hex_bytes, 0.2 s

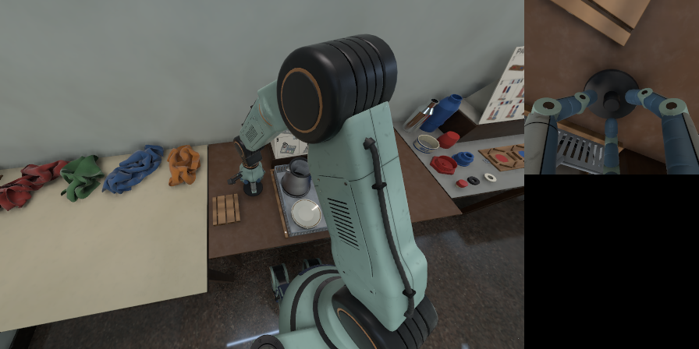R -41 654 366, 0 100 0, -16 0 99, 42, tips 0 -29 147, 25 14 147, -25 14 147. Base. Head -9 58. Camera 698, 0 85 53, 100 0 0

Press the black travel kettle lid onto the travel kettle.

7F680088B800800800B44800800800800800800800800800800800800800800
